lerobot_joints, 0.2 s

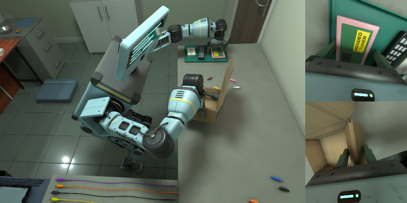R joints 145 31 -88 105 -88 93 79, 540 -113 130, 29 -2 -96, -8 -100 -1, 45. L joints 129 50 -85 44 -94 95 -88, 628 550 16, 0 0 -100, -99 -15 0, 110. Torso joints 248. Base. Camera 478 -726 927, -19 62 -76, 98 19 -9
{"right_j1.pos": 145.3, "right_j2.pos": 30.6, "right_j3.pos": -88.1, "right_j4.pos": 104.8, "right_j5.pos": -88.2, "right_j6.pos": 93.3, "right_j7.pos": 78.9, "right_grip.pos": 41, "left_j1.pos": 128.8, "left_j2.pos": 50.1, "left_j3.pos": -85.4, "left_j4.pos": 44.2, "left_j5.pos": -93.7, "left_j6.pos": 95.5, "left_j7.pos": -87.5, "left_grip.pos": 100, "t1.pos": 248.3, "forward.pos": 0.0, "left.pos": 0.0, "turn_left.pos": 0.0}

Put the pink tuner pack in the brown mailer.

{"right_j1.pos": 145.4, "right_j2.pos": 30.6, "right_j3.pos": -88.1, "right_j4.pos": 104.8, "right_j5.pos": -88.2, "right_j6.pos": 93.4, "right_j7.pos": 78.9, "right_grip.pos": 41, "left_j1.pos": 129.2, "left_j2.pos": 49.9, "left_j3.pos": -85.4, "left_j4.pos": 43.8, "left_j5.pos": -93.8, "left_j6.pos": 95.7, "left_j7.pos": -87.7, "left_grip.pos": 100, "t1.pos": 248.2, "forward.pos": -0.1, "left.pos": 0.0, "turn_left.pos": 0.0}
